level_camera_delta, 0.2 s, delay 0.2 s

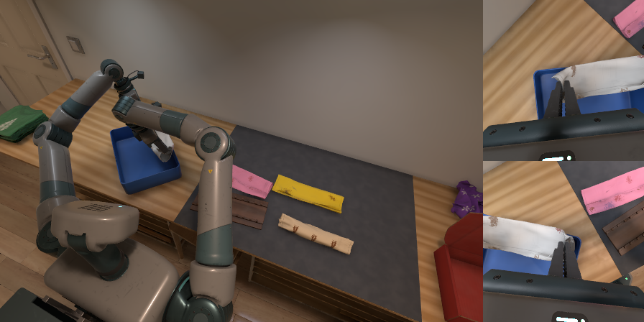R -290 761 748, 25 94 25, 52 9 -85, 3. L -401 765 948, 32 94 6, 46 -10 -88, 7. Base. Camera 1820, 3 74 67, 100 -3 0

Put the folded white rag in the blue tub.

R469505503501507500502 L477504507501507501499 B500500500
